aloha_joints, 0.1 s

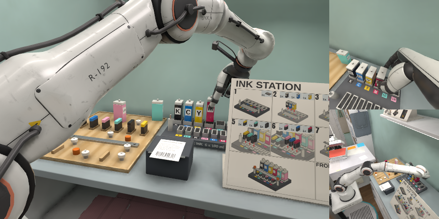R joints 30 50 51 22 70 -57, 808 -241 134, 1 38 -92, 100 -1 0, 27, tips 21 33 177, 21 99 178, 9 64 89, -15 61 79, -31 59 72. Torso joints 472. Base. Camera -72 -251 347, 93 23 -28, 24 -97 2
[0.528, 0.875, 0.890, 0.382, 1.214, -0.986, 0.20, 0.021, 0.033, 0.177, 0.021, 0.099, 0.178, 0.009, 0.064, 0.089, -0.015, 0.061, 0.079, -0.031, 0.059, 0.072, 0.472, 0.000, 0.000, 0.000]

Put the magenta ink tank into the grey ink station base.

[0.533, 0.884, 0.888, 0.395, 1.216, -0.982, 0.09, 0.021, 0.043, 0.175, 0.023, 0.089, 0.176, 0.009, 0.064, 0.089, -0.015, 0.061, 0.079, -0.030, 0.059, 0.072, 0.472, 0.000, 0.000, 0.000]
